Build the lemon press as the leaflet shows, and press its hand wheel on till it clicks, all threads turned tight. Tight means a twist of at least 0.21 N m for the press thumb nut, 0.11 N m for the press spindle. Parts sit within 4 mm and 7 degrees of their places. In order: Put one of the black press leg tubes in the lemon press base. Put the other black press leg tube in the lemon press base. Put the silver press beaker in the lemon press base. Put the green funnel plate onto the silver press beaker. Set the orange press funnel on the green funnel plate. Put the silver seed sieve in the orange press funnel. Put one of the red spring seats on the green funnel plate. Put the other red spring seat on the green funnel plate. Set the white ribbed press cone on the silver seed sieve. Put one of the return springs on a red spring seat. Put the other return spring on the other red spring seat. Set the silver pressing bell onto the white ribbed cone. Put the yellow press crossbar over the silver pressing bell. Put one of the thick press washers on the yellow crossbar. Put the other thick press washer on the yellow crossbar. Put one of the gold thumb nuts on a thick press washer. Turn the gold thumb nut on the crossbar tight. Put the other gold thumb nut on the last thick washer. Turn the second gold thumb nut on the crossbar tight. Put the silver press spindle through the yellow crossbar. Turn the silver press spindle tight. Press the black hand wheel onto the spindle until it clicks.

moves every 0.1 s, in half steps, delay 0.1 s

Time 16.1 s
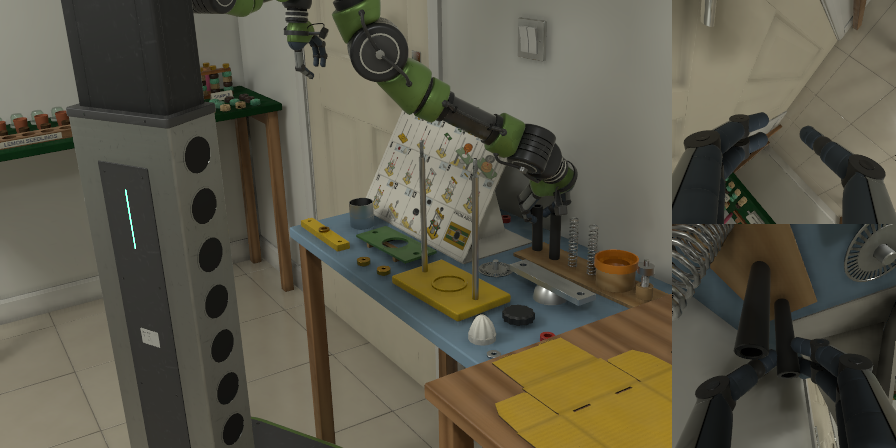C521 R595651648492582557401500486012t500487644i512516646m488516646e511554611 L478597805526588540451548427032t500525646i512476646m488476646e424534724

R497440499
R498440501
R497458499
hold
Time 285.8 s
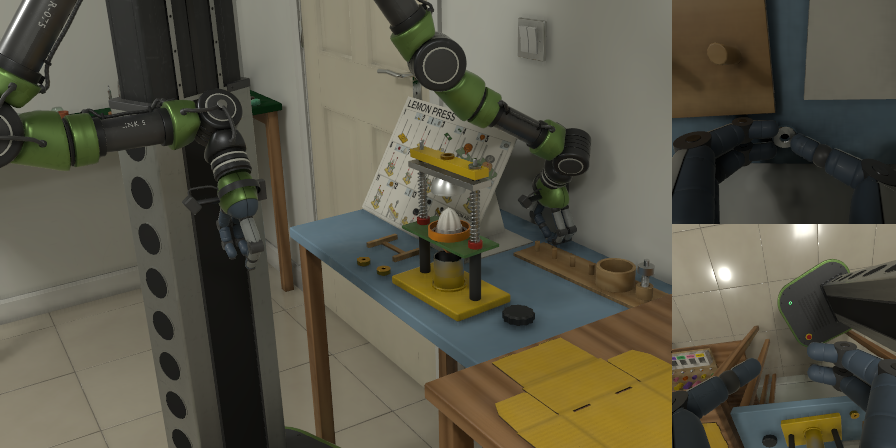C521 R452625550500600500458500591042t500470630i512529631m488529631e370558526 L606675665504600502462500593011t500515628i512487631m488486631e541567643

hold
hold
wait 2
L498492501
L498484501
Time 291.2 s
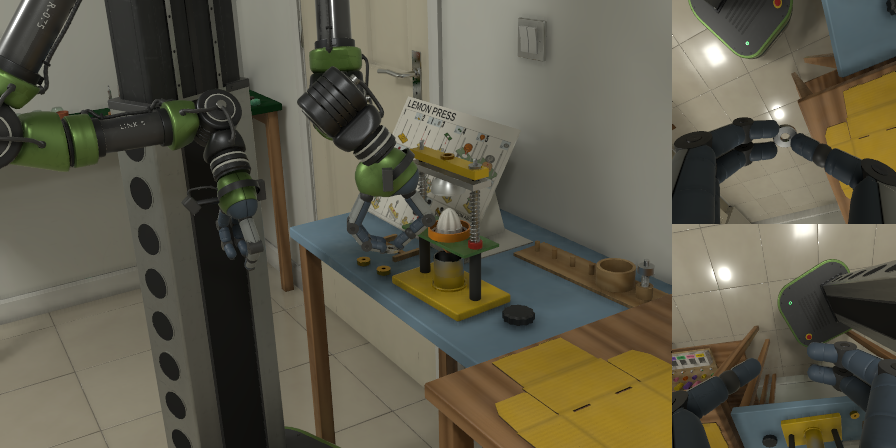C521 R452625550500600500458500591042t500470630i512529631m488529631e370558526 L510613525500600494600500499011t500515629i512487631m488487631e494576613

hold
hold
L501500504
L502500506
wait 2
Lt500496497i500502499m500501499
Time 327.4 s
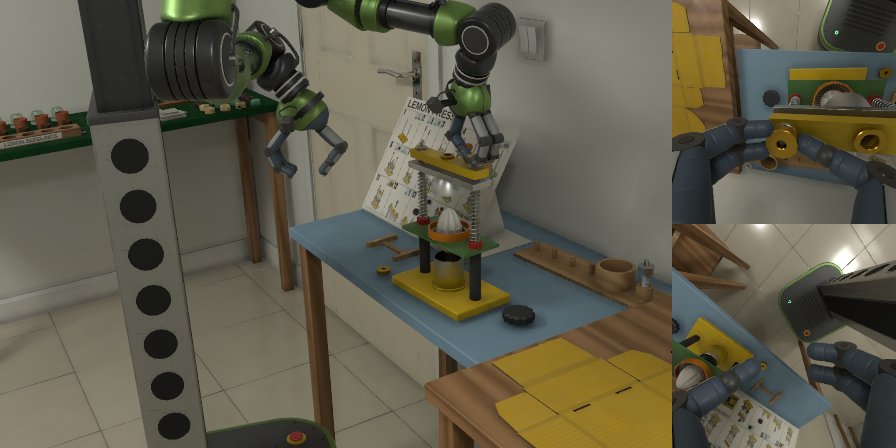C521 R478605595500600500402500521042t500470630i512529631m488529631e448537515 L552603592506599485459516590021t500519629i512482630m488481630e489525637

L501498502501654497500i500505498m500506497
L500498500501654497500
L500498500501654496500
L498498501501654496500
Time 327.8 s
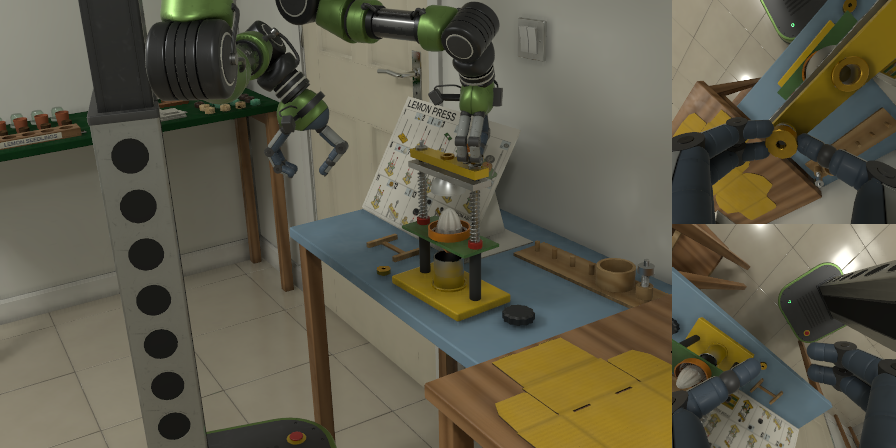C521 R478605595500600500402500521042t500470630i512529631m488529631e448537515 L552603593493599485539517591021t500519629i512482630m488481630e483533640

L497498499499654496500
L497498499499654498500
L497498499499648498500
L496498499499628496500
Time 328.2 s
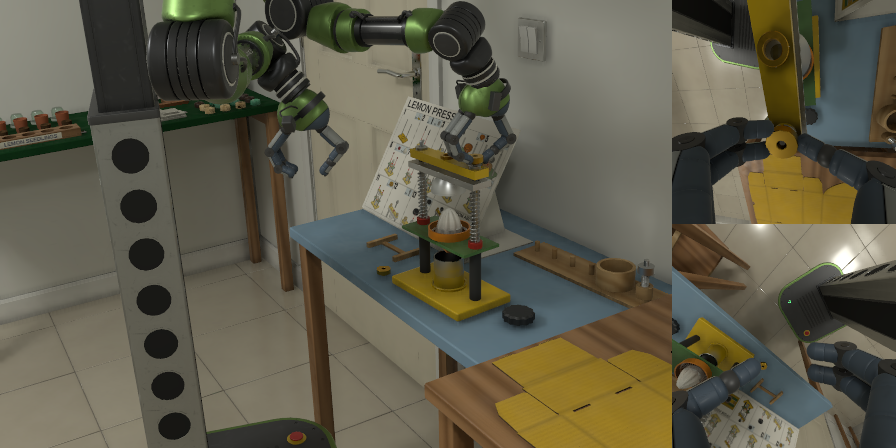C521 R479605595500600500402500521042t500470630i512529631m488529631e448537515 L552603593484599497596517521021t500519629i512483630m488481630e477539646

L496498499499602496500
L496498499497564497500
hold
hold
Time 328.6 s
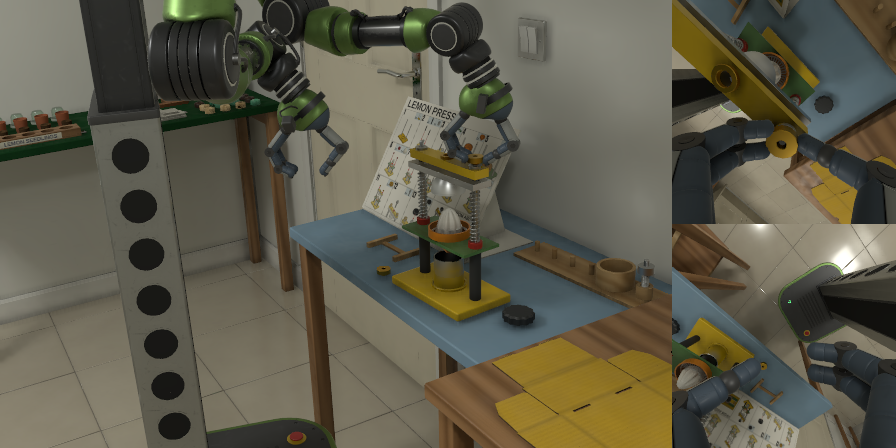C521 R478605595500600500402500521042t500470630i512529631m488529631e448537514 L552603593485599506592516465021t500519629i512483630m488481630e476542649

hold
L494498502500502500500
hold
hold
hold
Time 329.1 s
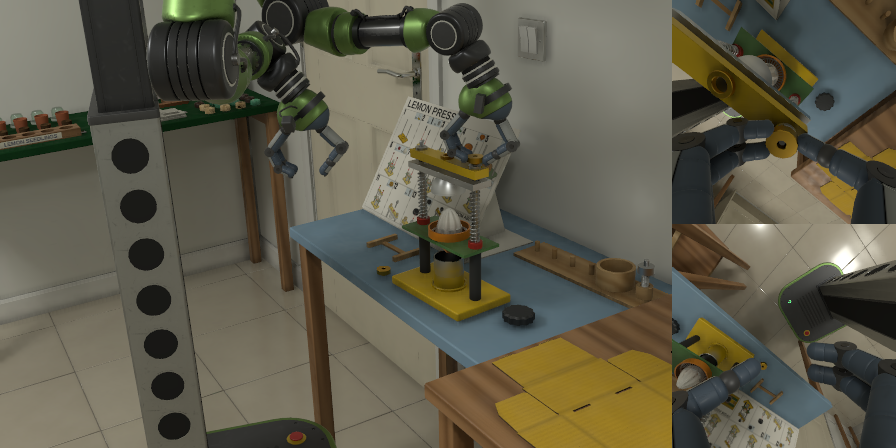C521 R478605595500600500402500521042t500470630i512529631m488529631e448537515 L552603593486599507589515457021t500519629i512483630m488481630e475542649

L496498501
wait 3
L496498501500498500500t500495498i500503499m500504498
L494498502500492500500t500499500i500501500m500501500
L494498502500474500500t500501500i500499500m500499500
L494498502500450500500t500502500i500497500m500498500
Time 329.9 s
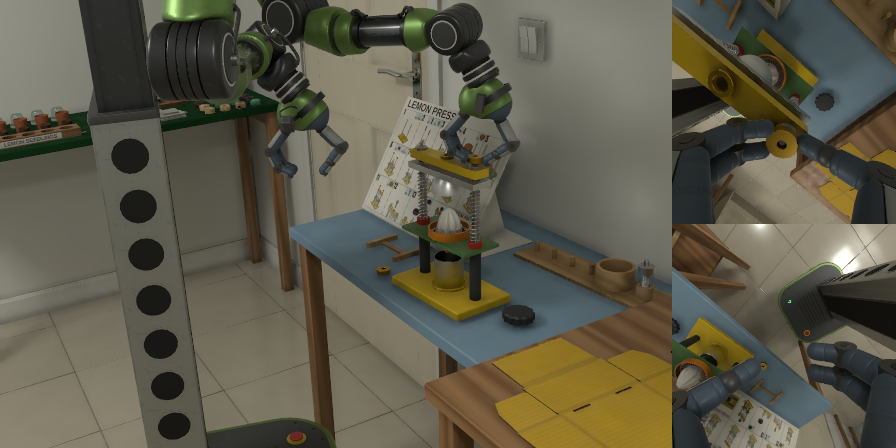C521 R478605595500600500402500521042t500470630i512529631m488529631e448537515 L552603593486599507590515459022t500520630i512482630m488480630e475542649

L494500502500414500500t500503500i500496500m500496500
L497500503500382500500i500496500
L499498503500362500500t500502499m500498500
L500498500501352497500
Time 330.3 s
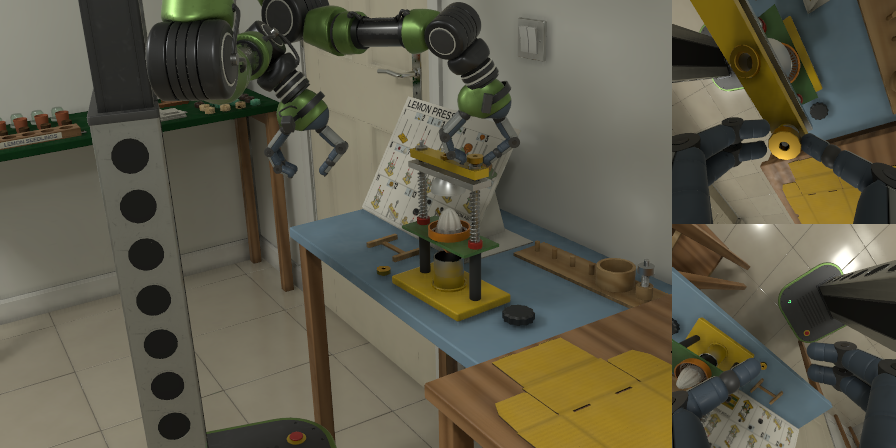C521 R478605595500600500402500521042t500470630i512529631m488529631e448537515 L552604593484599501599516495029t500524630i512479630m488477630e476541647

L500498500501348497500
L501496502501348497500
L501496502502348499500i500499500
L499496503502348499500
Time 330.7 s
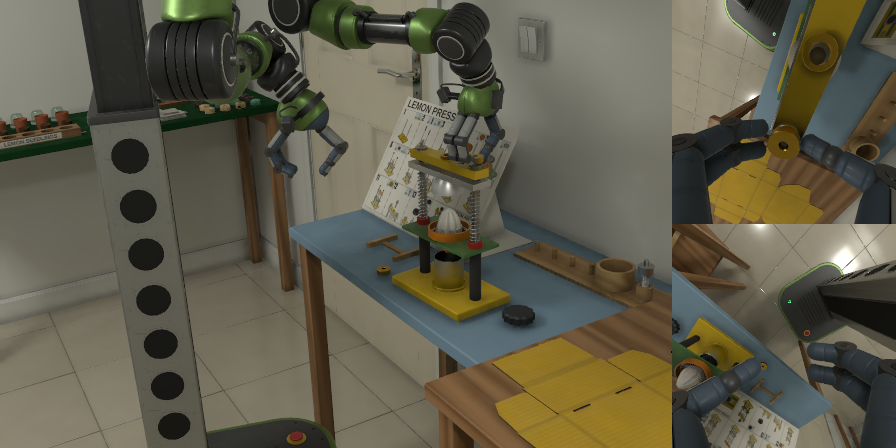C521 R478605595500600500402500521042t500470630i512529631m488529631e448537515 L552604592490599487563516576030t500524629i512478630m488477630e480536642

L499498503503348501500
L499498504502348499500
L499496504503348501500
L497496505503348501500
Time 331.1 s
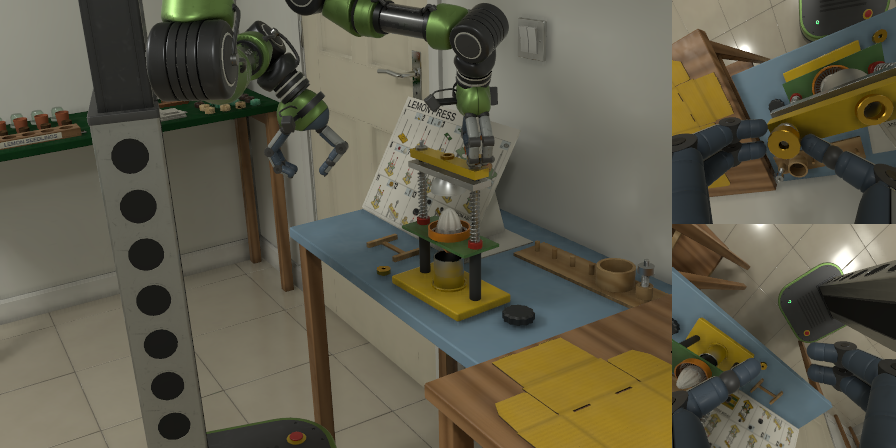C521 R478605595500600500402500521042t500470630i512529631m488529631e448537515 L552604592501599484496516599031t500524629i512477630m488477630e487527637

L497496505501348502500
L496498506501348502500
L497498505501346502500
L495496504501348502500
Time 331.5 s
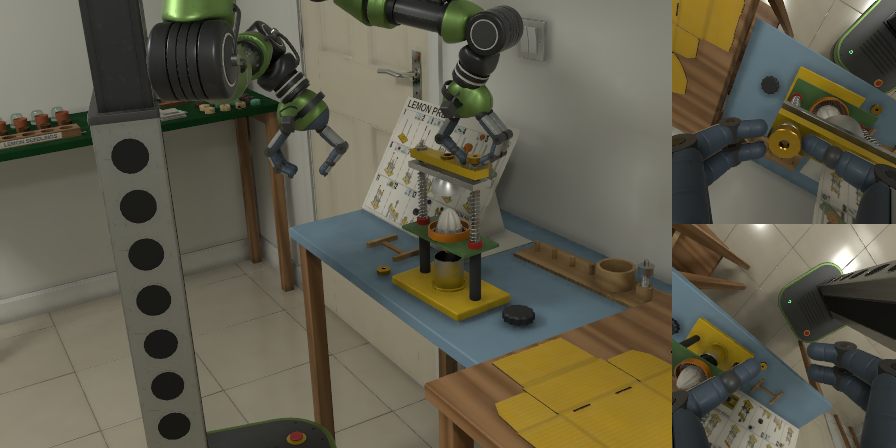C521 R478605595500600500402500521042t500470630i512529631m488529631e448537515 L553604592512599490424516563031t500524629i512477630m488477630e493522637

L495496504501348502500
L495498504501348502500
L494498502498348501500
L497498503498346501500
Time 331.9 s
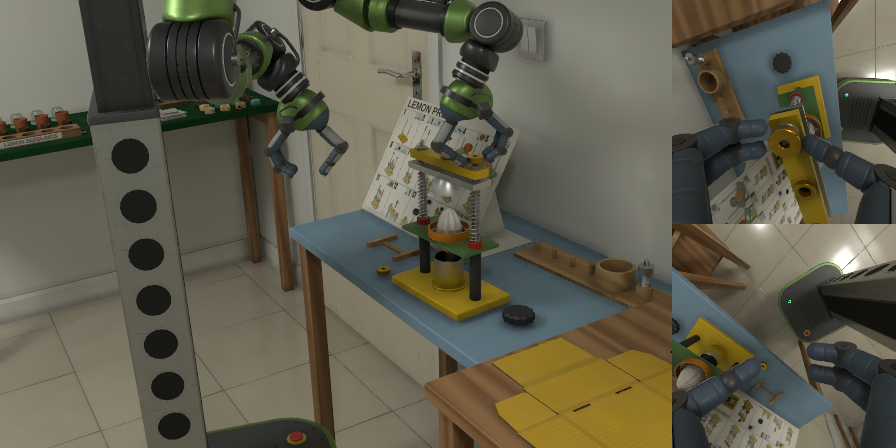C521 R478605595500600500402500521042t500470630i512529631m488529631e448537515 L553604593516599503402516485031t500525629i512477630m488477630e492526642

L495498504498346501500
L496498501498348501500
L494498502498348501500
L496498499498348501500
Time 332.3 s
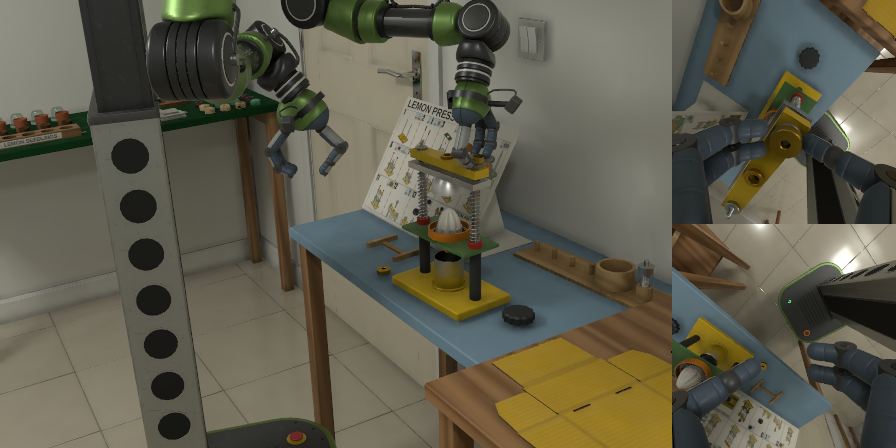C521 R478605595500600500402500521042t500470630i512529631m488529631e448537515 L553604593507599515456516412031t500525629i512477630m488477630e485535647

L496498499498348501500
L496498499498352501500
L497498499497372499500
L497498499497400499500
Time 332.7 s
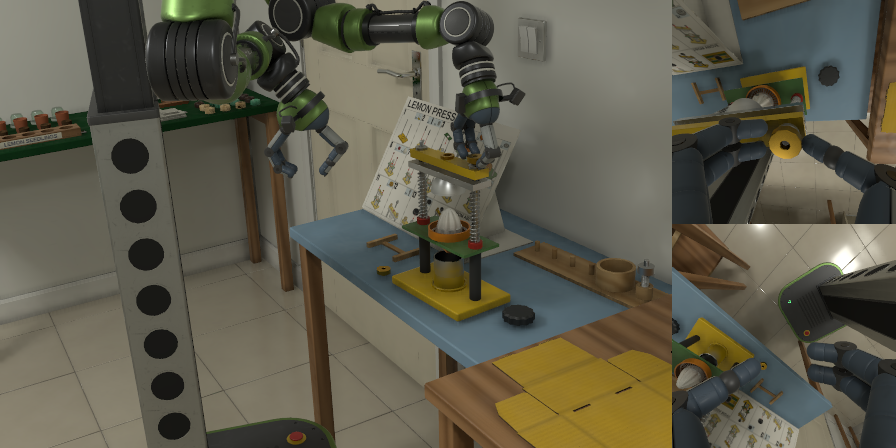C521 R478605595500600500402500521042t500470630i512529631m488529631e448537515 L552604593495599516526516405031t500525629i512477630m488477630e479540650

L497498499499438498500
L497498499499468498500
hold
hold
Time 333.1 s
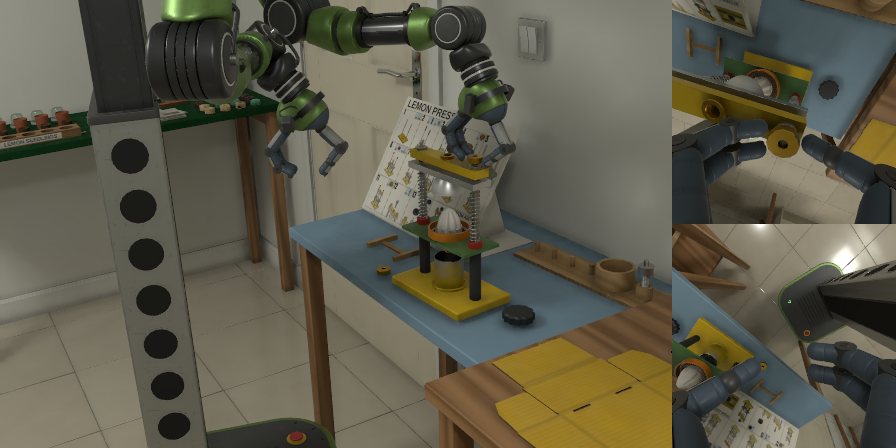C521 R478605595500600500402500521042t500470630i512529631m488529631e448537515 L552603593490599511566515426031t500525629i512477630m488477630e476542650

hold
L497498503
L497498503500502500500t500492500i500505500m500505500
L497498503500504500500t500490500
L497498503500506500500t500496500i500505500m500505500
L497500503500506500500t500502500i500505500m500505500
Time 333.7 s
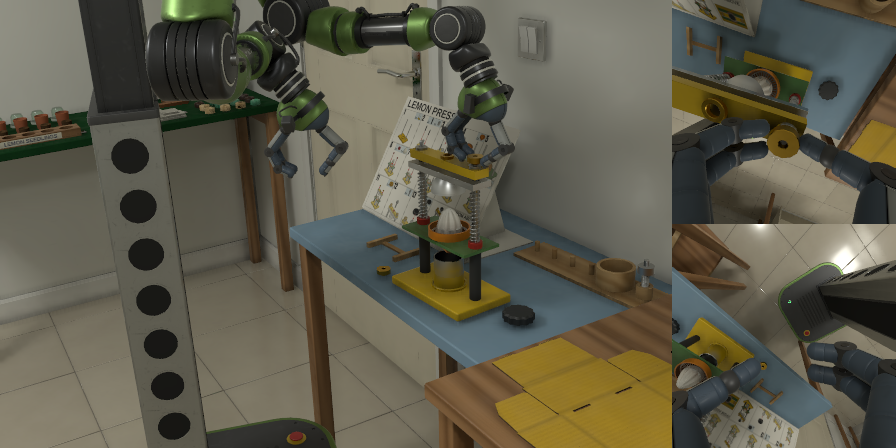C521 R478605595500600500402500521042t500470630i512529631m488529631e448537515 L552603593490599511566515426024t500521630i512480631m488480630e476542650

L495500504500518500500t500497498i500501499m500501499
L495500504500536500500t500493497i500502499m500503499
L496500501500568500500t500489495i500504498m500504498
L497500503500604500500t500489495i500505498
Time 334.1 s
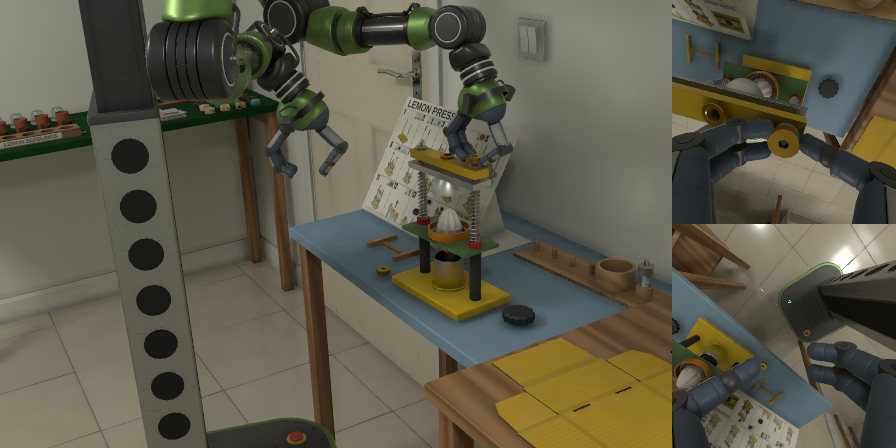C521 R478605595500600500402500521042t500470630i512529631m488529631e448537515 L552603593491599512559515421022t500521630i512482630m488482630e476542651

L495498504500630500500m500504498
L495498504500646500500t500491496
L495498504498650501500m500505498
L497498505498652501500
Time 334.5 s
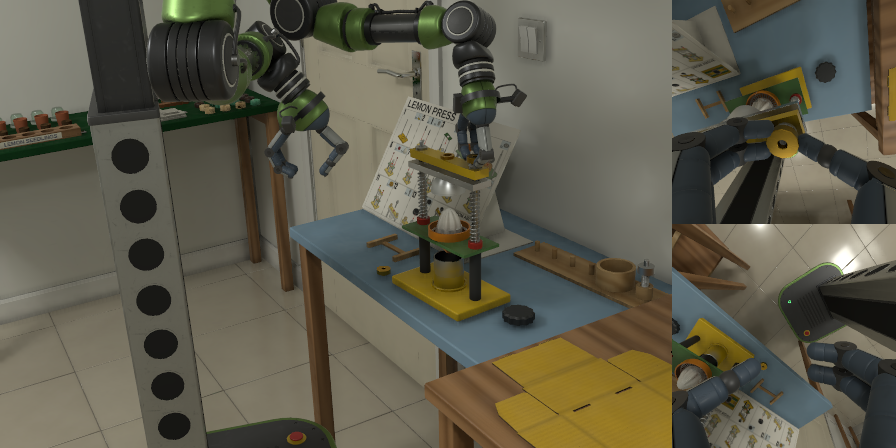C521 R478605594500600500402500521042t500470630i512529631m488529631e448537515 L552604593498599516512516402020t500519629i512483630m488482630e480539650

L497498505499654503500
L497498505499654503500
L497498505499654503500
L497498505499654503500
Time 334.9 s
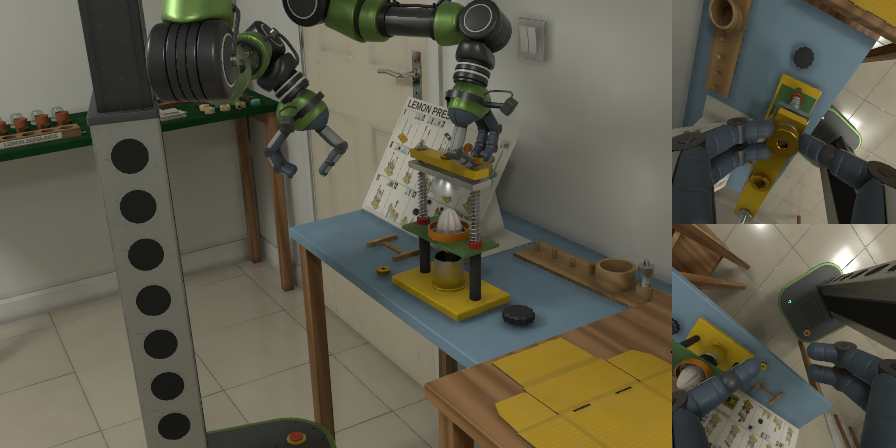C521 R478605595500600500402500521042t500470630i512529631m488529631e448537515 L552604593512599511428517433020t500519629i512483630m488482630e487532646

L497498505499652503500
L497498505501652502500
L499498504501652502500
L499498504503654501500
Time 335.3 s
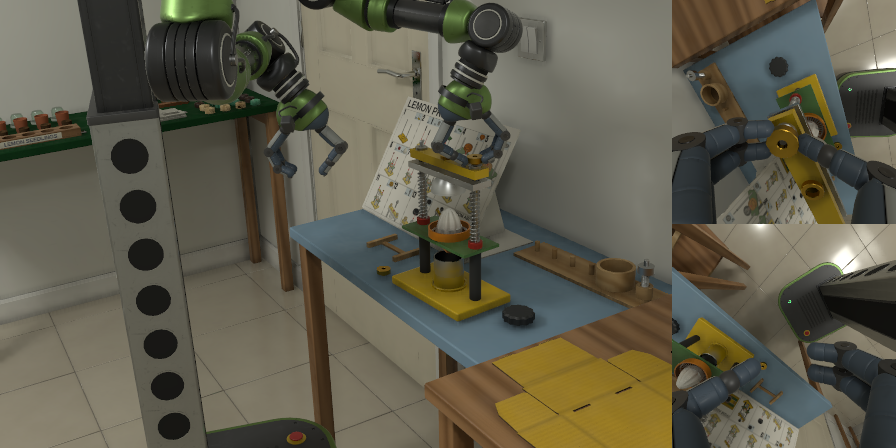C521 R478605595500600500402500521042t500470630i512529631m488529631e448537515 L552604592516599498402516509020t500519629i512483630m488482630e492525640

L499498504503654501500
L499498504502654499500
L499498504502652499500
L499498503502654499500
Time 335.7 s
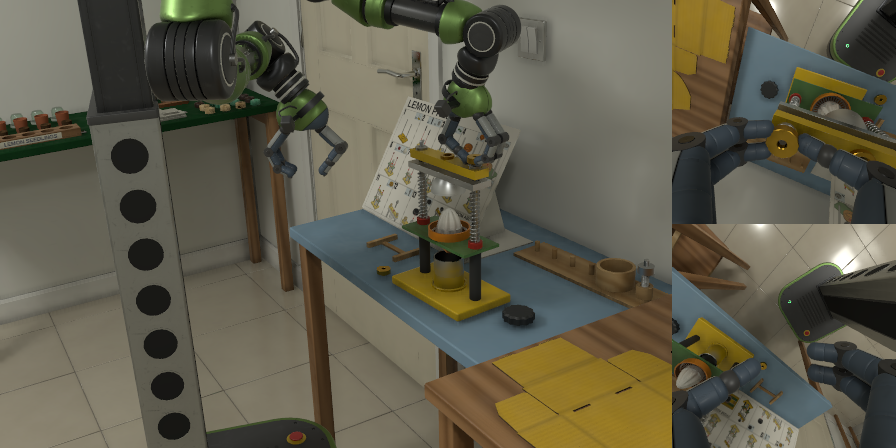C521 R478605595500600500402500521042t500470630i512529631m488529631e448537515 L552604592509599487441516579020t500519629i512483630m488482630e492522637

L499498503502654499500
L499498503501654497500
L499498503501654497500
L498498501501654497500
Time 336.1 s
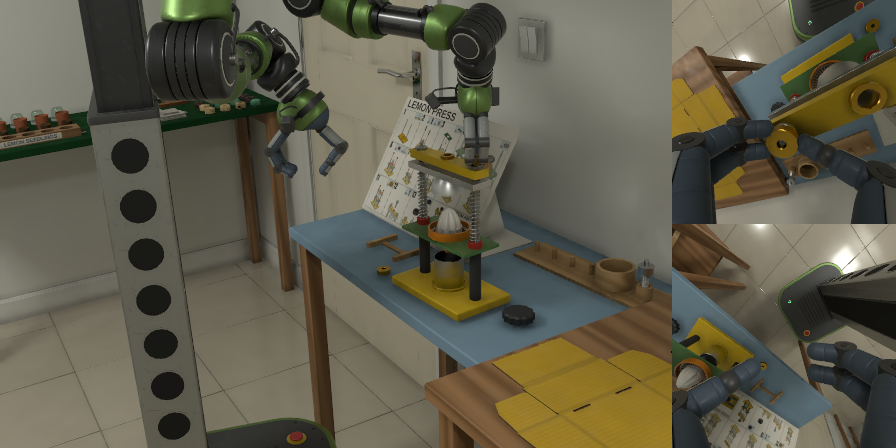C521 R478605595500600500402500521042t500470630i512529631m488529631e448537515 L552604592496599484519517597020t500519629i512482630m488482630e485529638

L498498501501654497500
L498498501501654496500
L498498501499654496500
L496498501499654496500
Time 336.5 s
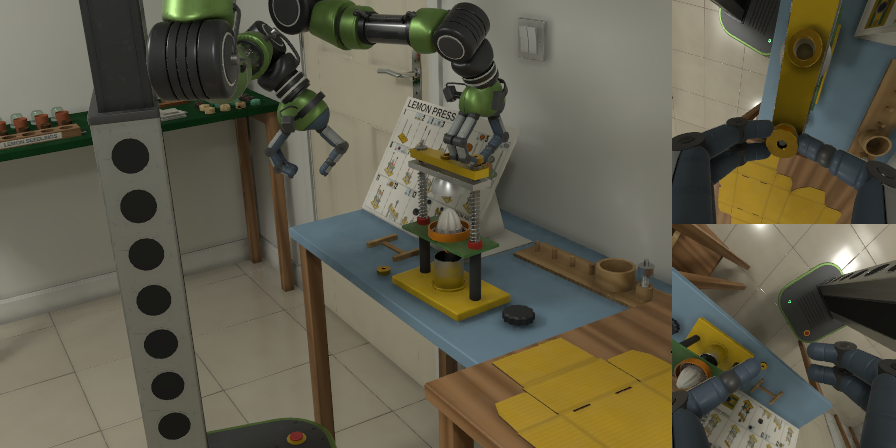C521 R478605595500600500402500521042t500470630i512529631m488529631e448537515 L552604593485599492585517550020t500519629i512482630m488482630e479537643

L496498501499640496500
L496498501499616496500
L496498501499582496500
hold
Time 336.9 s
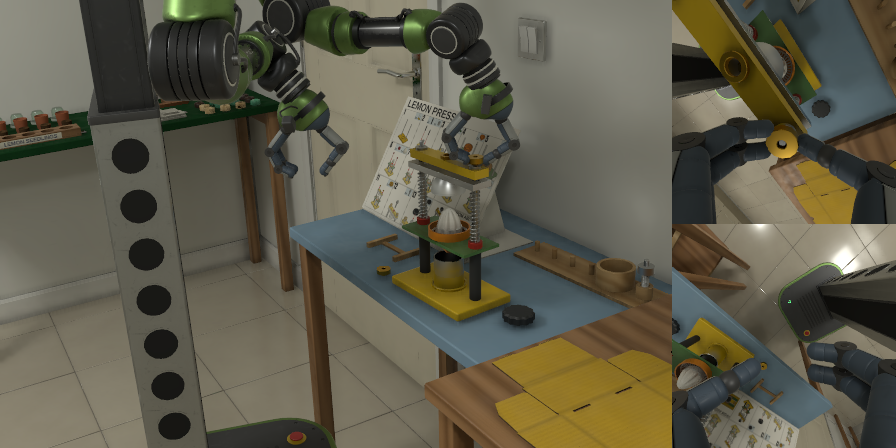C521 R478605595500600500402500521042t500470630i512529631m488529631e448537515 L552604593484599504596516476020t500519629i512482630m488482630e476541648

L496498501497522499500
hold
hold
hold
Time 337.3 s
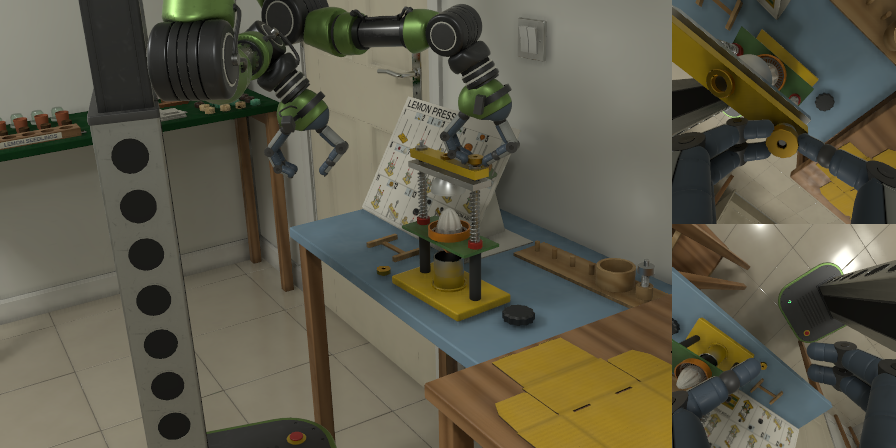C521 R478605595500600500402500521042t500470630i512529631m488529631e448537515 L552604593486599507589515457020t500519629i512482630m488482630e475542649

L497498503500498500500t500494498i500504498m500504498
L495498504500492500500t500498499i500501499m500501499
L497498503500474500500t500501500i500499500m500499500
L495498504500450500500t500502500i500498500m500498500
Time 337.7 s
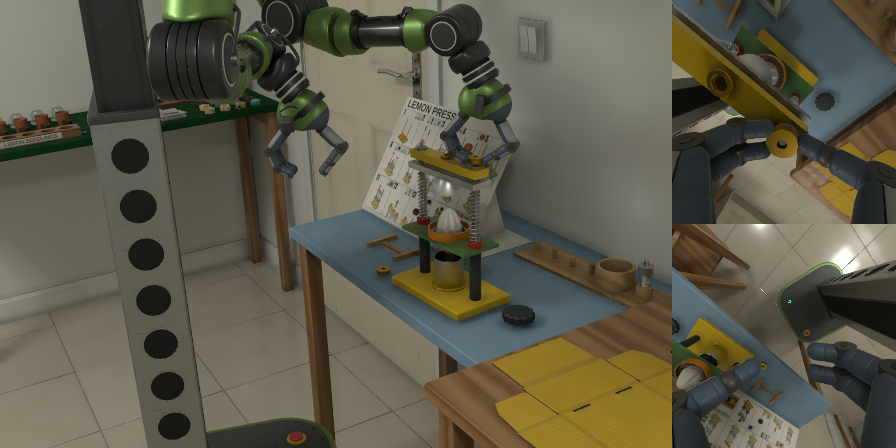C521 R478605595500600500402500521042t500470630i512529631m488529631e448537515 L552604593486599506589515458021t500519629i512482630m488482630e475542649

L495498504500414500500t500503500i500496500m500497500
L497498503500382500500t500503500i500496500m500496500
L498498501502362499500t500502499
L500496500502352499500
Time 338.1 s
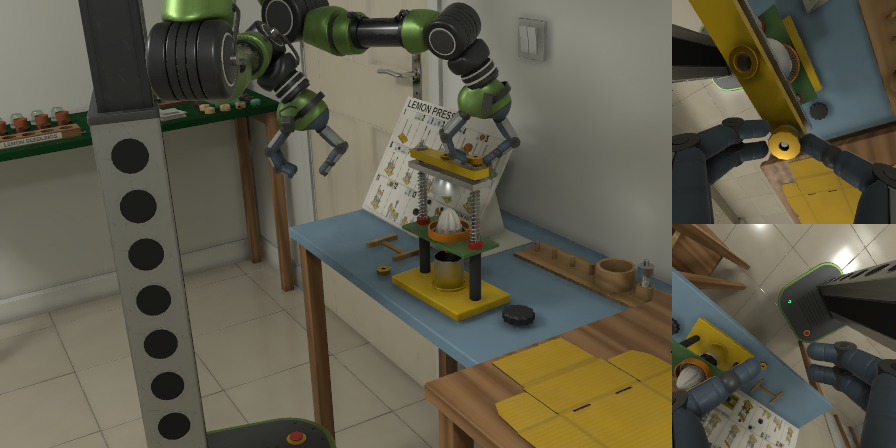C521 R478605595500600500402500521042t500470630i512529631m488529631e448537515 L552604593484599499599516504029t500524630i512479630m488478631e476541648

L500496500502348499500i500499500
L501496502501346497500i500499500
L501498502501348497500
L499498503502348499500t500500501
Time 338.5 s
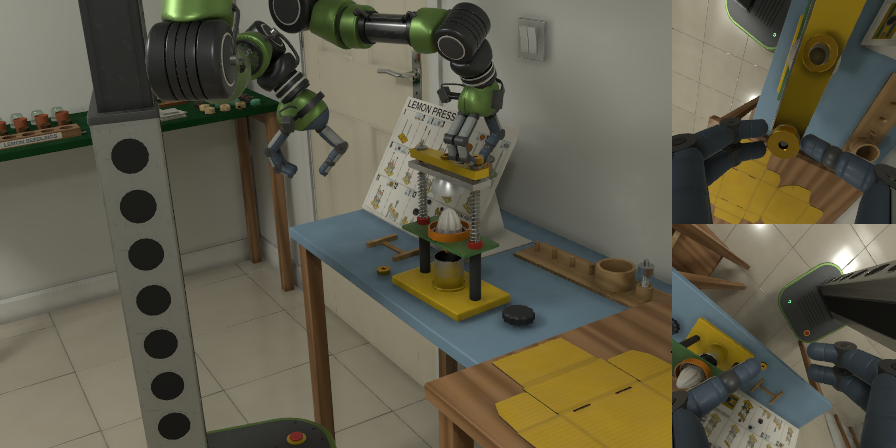C521 R478605595500600500402500521042t500470630i512529631m488529631e448537515 L552604592489599488563516576031t500524629i512477630m488477631e480536642

L499496503502348499500
L499496503503348501500
L499496504503348501500
L497496505503348501500
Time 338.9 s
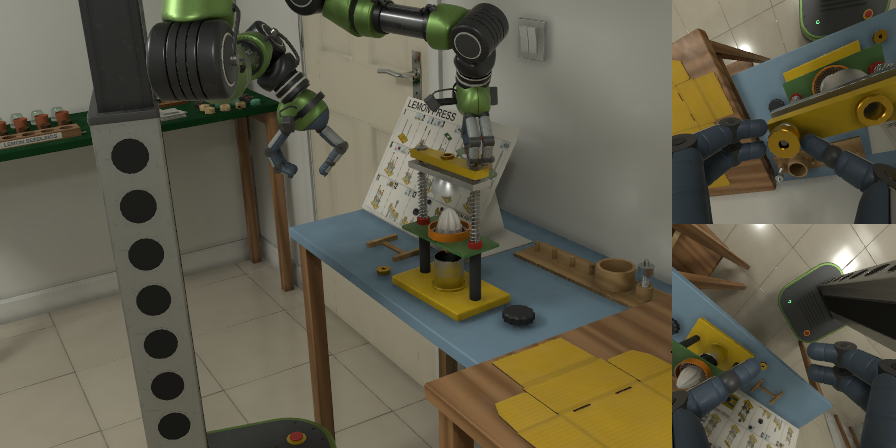C521 R478605595500600500402500521042t500470630i512529631m488529631e448537515 L552604592502599484485516598031t500524630i512477630m488477631e487527637

L497496505503348501500
L496498506501348502500
L497498505500348500500
L495498504500348500500
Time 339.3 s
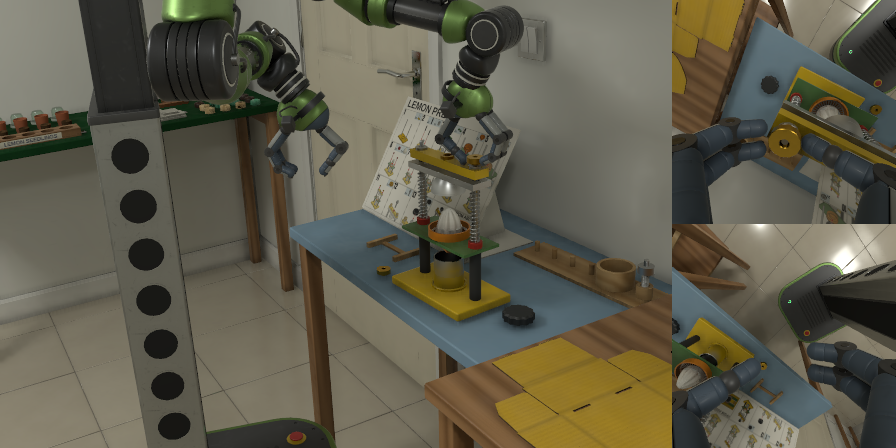C521 R478605595500600500402500521042t500470630i512529631m488529631e448537515 L553604592513599491417516554031t500525630i512477630m488477631e493521637

L495496504501348502500
L495498504499348503500
L496498501499348503500
L497498503498346501500
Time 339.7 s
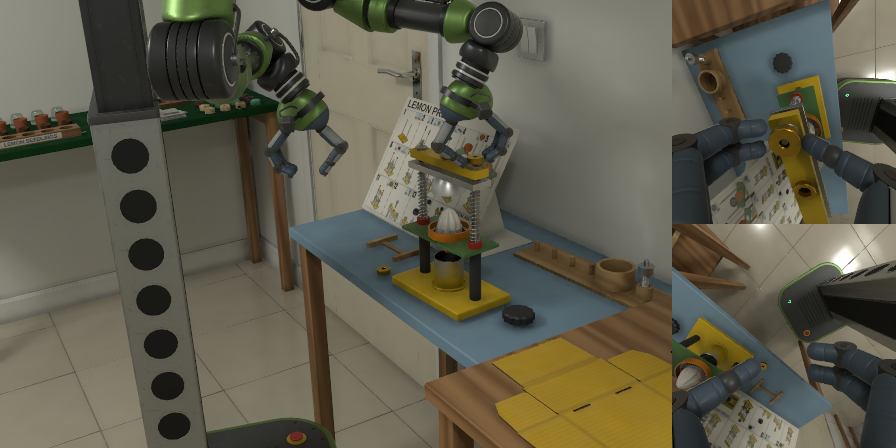C521 R478605595500600500402500521042t500470630i512529631m488529631e448537515 L553604593516599503402516485031t500525630i512477630m488477631e491526642

L494498502498346501500
L494498502498348501500
L494498502498348501500
L496498501498348501500
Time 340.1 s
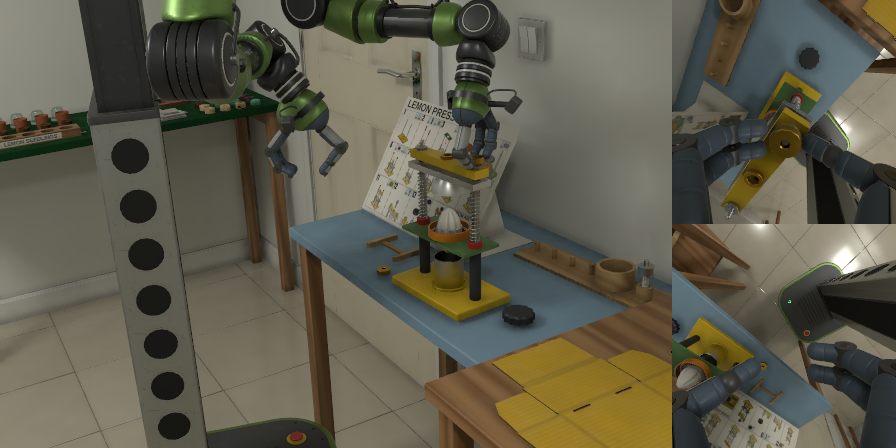C521 R478605595500600500402500521042t500470630i512529631m488529631e448537515 L553604593507599514456516412031t500525630i512477630m488477631e485535647

L496498499498348501500
L497498499497352499500
L497498499497372499500t500500499
L497498499497400499500
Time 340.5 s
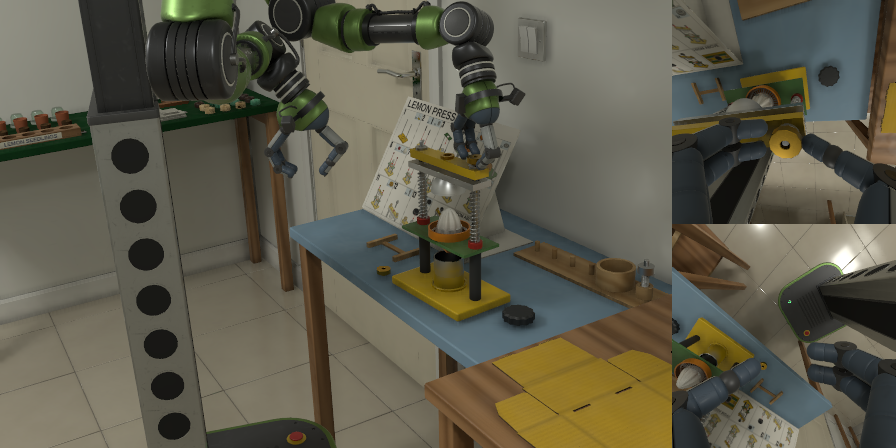C521 R478605595500600500402500521042t500470630i512529631m488529631e448537515 L552604593494599515536516408031t500525630i512477630m488477631e479540650

L497498499499438498500
L497498499499468498500
L496498501
hold
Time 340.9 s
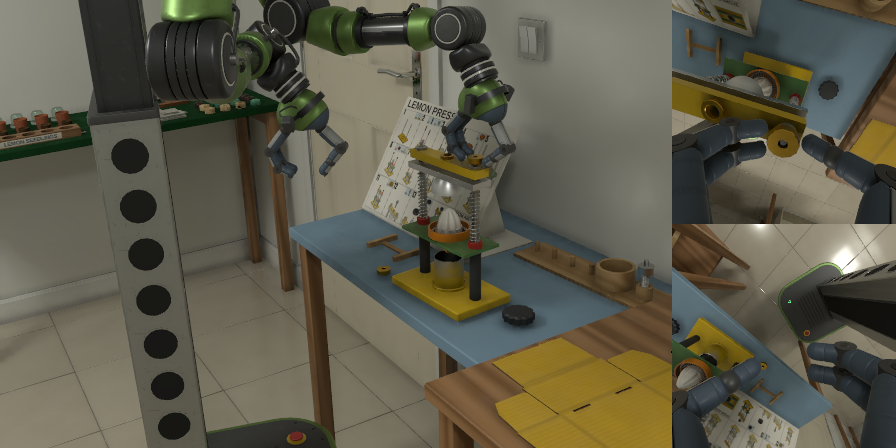C521 R478605595500600500402500521042t500470630i512529631m488529631e448537515 L552604593490599511566515426031t500525629i512477630m488477631e476542650

hold
hold
L497498503500502500500t500492500i500505500m500505500
L496498501500504500500t500490500
L496498501500506500500t500498500i500505500m500505500
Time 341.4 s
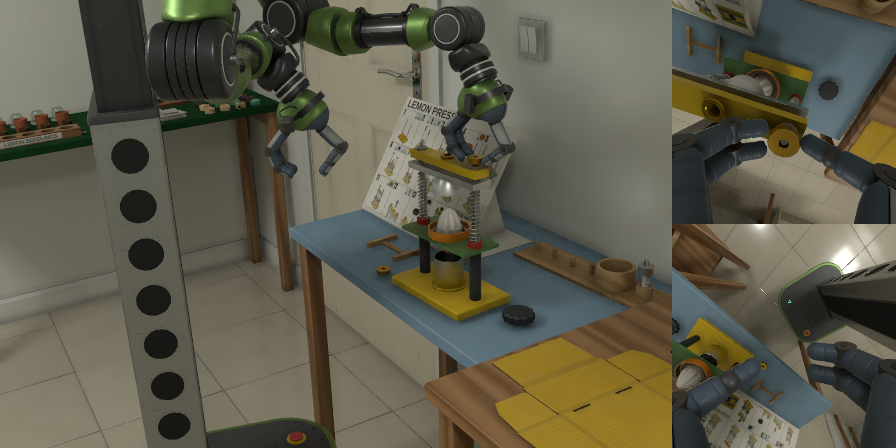C521 R478605595500600500402500521042t500470630i512529631m488529631e448537515 L552603593490599511566515426027t500522629i512479631m488479631e476542650

L497500503501510502500t500502499i500505500m500505500
L495500504500528500500t500497498i500501499m500501499
L497500503500552500500t500492497i500503498m500502498
L496500501500588500500t500488496i500504498m500503498
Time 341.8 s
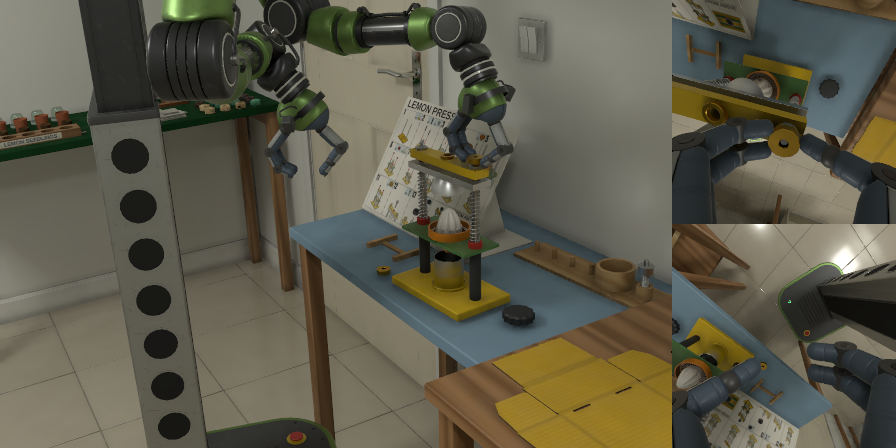C521 R478605595500600500402500521042t500470630i512529631m488529631e448537515 L552603593491599512559515421024t500522629i512482631m488482630e476542651

L496500501500618500500t500489495i500505498m500504498
L495498504500638500500
L495498504498648501500t500491496
L496498506498652501500
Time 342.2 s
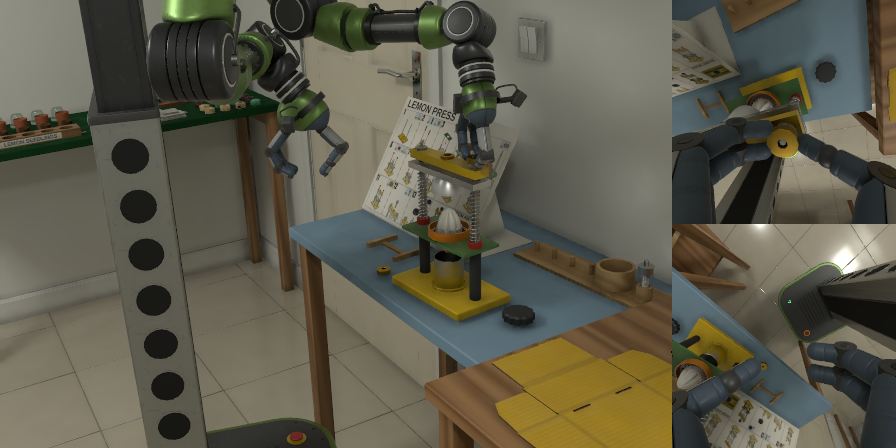C521 R478605594500600500402500521042t500470630i512529631m488529631e448537515 L552604593498599516512516402021t500520629i512482630m488482630e480540650

L496498506498654501500
L497498505499654503500
L497498505499652503500
L497498505499652503500
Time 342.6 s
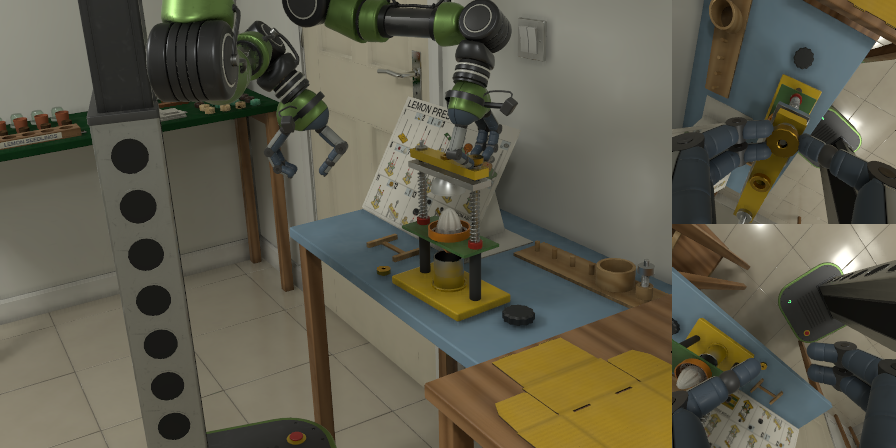C521 R478605595500600500402500521042t500470630i512529631m488529631e448537515 L552604592512599511428517433021t500520629i512482630m488482630e486534647

L497498505501652502500
L497498505501654502500
L497498505501654502500
L499498504501654502500
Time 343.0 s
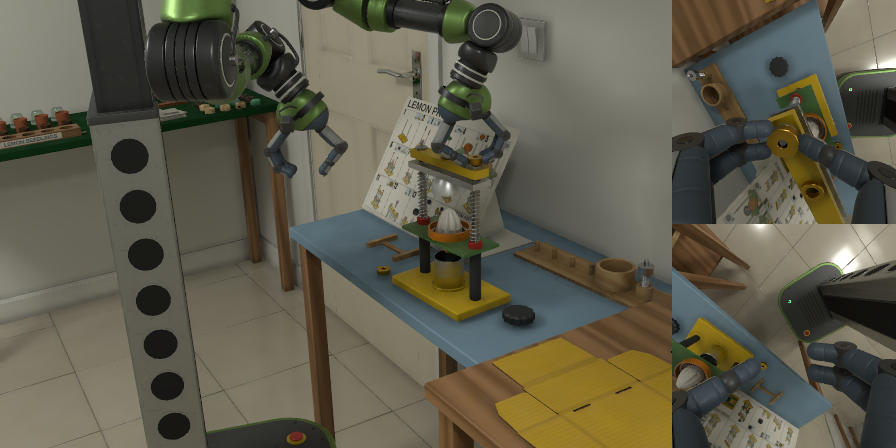C521 R478605595500600500402500521042t500470630i512529631m488529631e448537515 L552604592516599498402517509021t500520629i512482630m488482630e492526641

L499498504503652501500
L499498504502652499500
L499498504502652499500
L499498504502654499500
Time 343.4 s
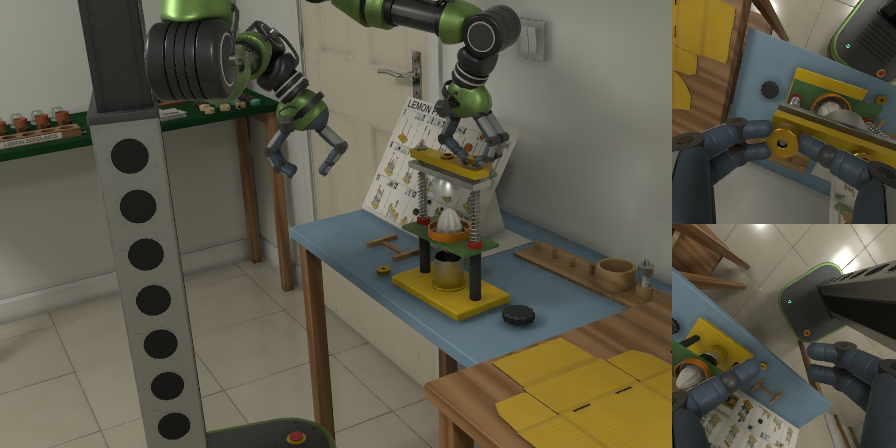C521 R478605595500600500402500521042t500470630i512529631m488529631e448537515 L552604592509599486441517579021t500520629i512482630m488482630e492522637

L501498502504654499500i500506497
L501498502503654497500
L501498502501654497500
L498498501501654497500
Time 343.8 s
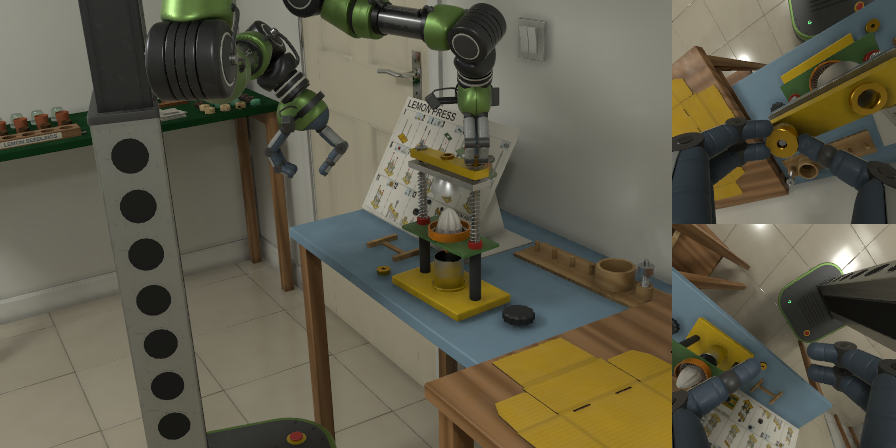C521 R478605595500600500402500521042t500470630i512529631m488529631e448537515 L552604592496599484519516597021t500519629i512482630m488482630e486528638

L498498501501654497500
L498498501501654496500
L498498501499654496500
L498498501499654496500
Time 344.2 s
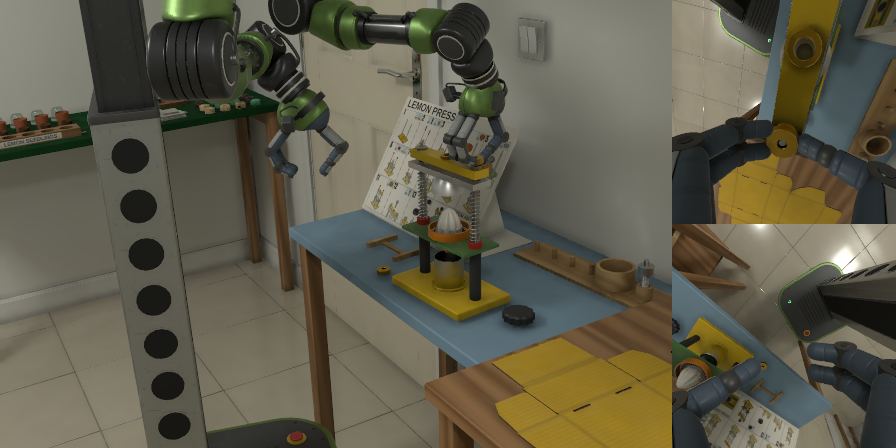C521 R478605595500600500402500521042t500470630i512529631m488529631e448537515 L552604593485599492585517550021t500519629i512482630m488482630e480536643

L496498501499648496500
L496498501499628496500
L496498501499600496500
L496498501499564496500
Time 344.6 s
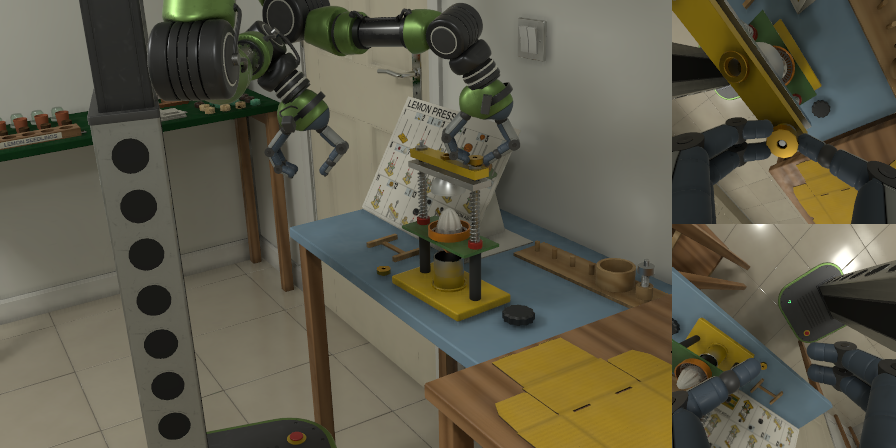C521 R478605595500600500402500521042t500470630i512529631m488529631e448537515 L552604593484599504596516476021t500519629i512482630m488482630e476541648

hold
hold
hold
hold
